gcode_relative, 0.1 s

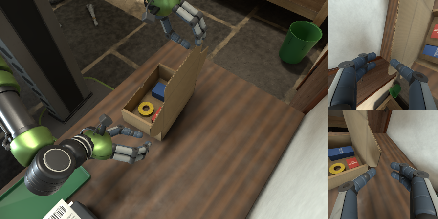R 617 -194 167, 58 66 -48, 82 -48 32, 32, tips 0 -25 146, 12 24 146, -12 24 146. L 618 51 323, 74 1 -67, -67 -1 -74, 31, tips 0 24 146, 12 -24 147, -12 -24 146. Base. Camera 799 -376 745, -27 44 -86, 85 53 1

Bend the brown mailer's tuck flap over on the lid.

T1 G91 G1 X0.0 Y0.0 Z0.0 A0.0 B0.0 C0.0 S31.8
T2 G91 G1 X0.0 Y0.0 Z0.0 A0.0 B0.0 C0.0 S31.8
